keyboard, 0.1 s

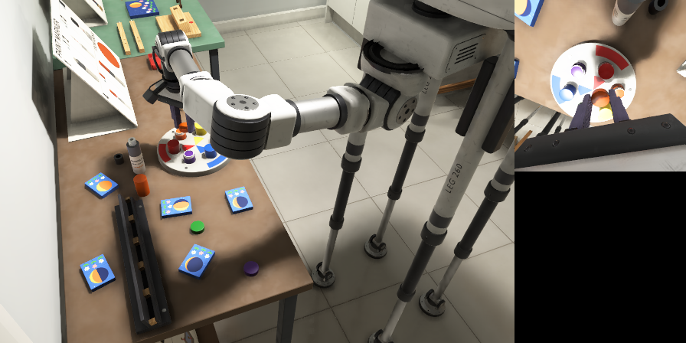R -186 687 878, 1 100 0, -89 1 46, 31. Base. Camera 1534, 0 70 72, 100 -1 0

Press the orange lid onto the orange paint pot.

> a6 f7 w8 x10
